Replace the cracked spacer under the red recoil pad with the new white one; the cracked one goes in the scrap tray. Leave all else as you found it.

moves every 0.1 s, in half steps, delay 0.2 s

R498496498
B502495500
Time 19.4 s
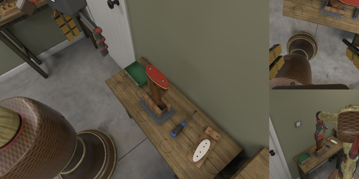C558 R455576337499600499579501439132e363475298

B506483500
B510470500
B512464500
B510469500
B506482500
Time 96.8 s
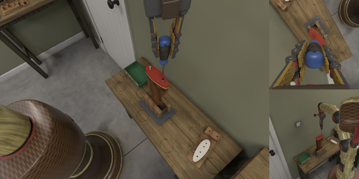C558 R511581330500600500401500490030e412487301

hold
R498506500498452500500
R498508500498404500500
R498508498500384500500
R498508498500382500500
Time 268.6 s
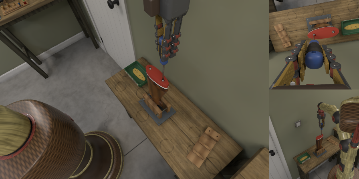C558 R511581331500600500452500588030e413487301

R496492499500388500500
R496496499500386500500
R498496498498384500500
R496496499498384500500
R496496501500384500500
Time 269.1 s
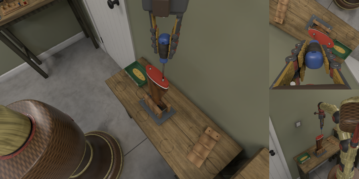C558 R511580331500600500401500511030e412487301

R496496499500384500500
R498496498500384498500
R498496498498384498500
R496496499498384500500
R496496501498382500500
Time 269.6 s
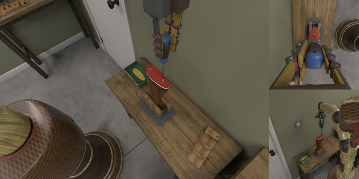C558 R511580331500600501434500425030e412487301

R496496501500382500500
R496496499500384498500
R496496499500384498500
R496496499498384498500
R498496500498384500500
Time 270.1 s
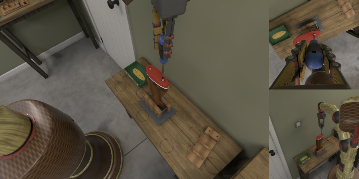C558 R511580331500600500544500410030e412487301

R498496500498384500500
R498496500500384500500
R496496499500384498500
R494494499500384498500
R494496499498390498500
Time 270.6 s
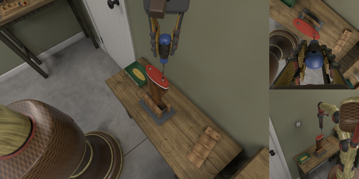C558 R511580331500600500600500495030e412487301

R496500501498430500500
R498504500500474500500
R498508500
R496510499
hold
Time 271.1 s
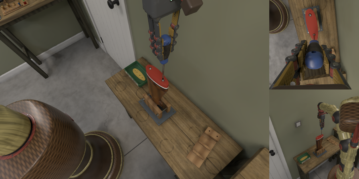C558 R511581331500600499589500546030e412487301

hold
R498506500
hold
R498506500500508500500
R496506499502548500500
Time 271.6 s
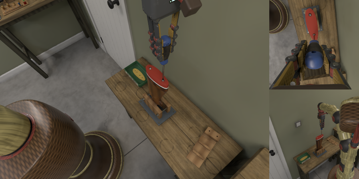C558 R511581331500600499589500546030e412487301

R496506499502590500500
R496506499502612500500
R496506501502618500500
R496506501502620500500
R498506498502618502500
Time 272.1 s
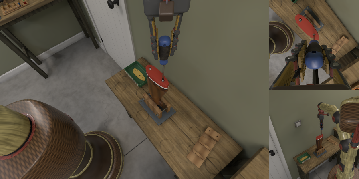C558 R511581331500600500596500473030e413487301

R498506498502618502500
R496506499502618500500
R494506499502618500500
R494506499502618500500
R496506499502620500500
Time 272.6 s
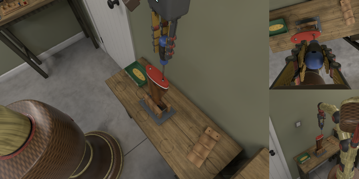C558 R511581331500600500533500406030e413488301

R496508501502620500500
R496506501502618500500
R496506501502618500500
R496506499502618500500
R496508499504618499500
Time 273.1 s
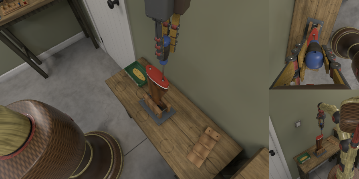C558 R511581331500600499433500426030e413487301

R496506499502618500500
R496506501502618500500
R496506501502620500500
R496508501502620500500
R496508501502618500500
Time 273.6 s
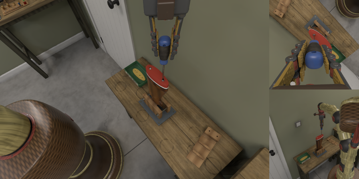C558 R511581331500600500403500523030e413487301

R496506501502610500500
R496498501502570500500
R496488501502520500500
R496486499500460500500
R496486499500412498500
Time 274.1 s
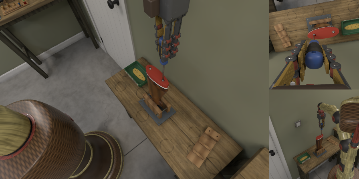C558 R511581331500600500452500588030e413487301

R494492499500388498500
R496494499500384500500
R498496498500384500500
R498498498500384500500
R496498499498384500500
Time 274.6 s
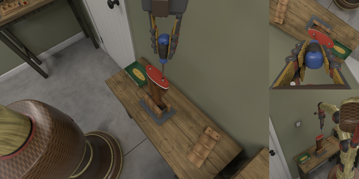C558 R511580331500600500401500512030e412487301

R496496499498384498500
R496494501500384498500
R496494501500382500500
R498496498498382500500
R498498498498384500500
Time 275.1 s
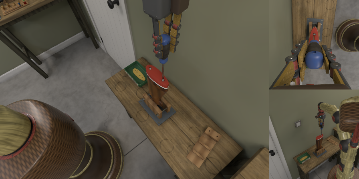C558 R511580331500600501442500418030e412487301

R498496500500384498500
R496494501500384498500
R496494499498384498500
R496496499498384500500
R496498501498384500500
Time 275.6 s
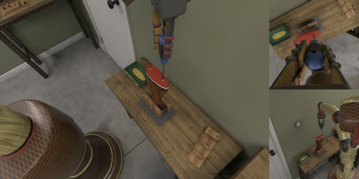C558 R511580331500600500544500410030e412487301

R498498500500384500500
R496496499500382498500
R496494499500382498500
R494494499498384498500
R496496501498392500500
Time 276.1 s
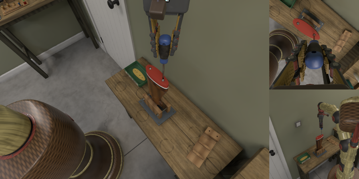C558 R511580331500600500600500496030e412487301

R498500500500432500500
R498506498500474500500
R496508499
R496508499
R496506501
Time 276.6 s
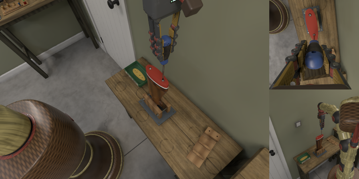C558 R511581331500600500589501546030e412487301

hold
hold
R498506500502548500500
R498508498502596500500
R496508499502616500500
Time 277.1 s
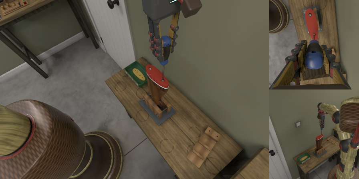C558 R511581331500600499594500535030e413487301

R496508501502618500500
R496508501502618500500
R498508500502618500500
R498508498502618500500
R498508498502618500500
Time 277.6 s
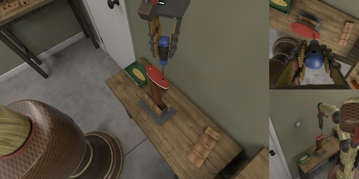C558 R511581331500600499576500435030e413488301

R496508499504618499500
R496508499502618500500
R496508499502618500500
R496508499502618500500
R496508499502620500500
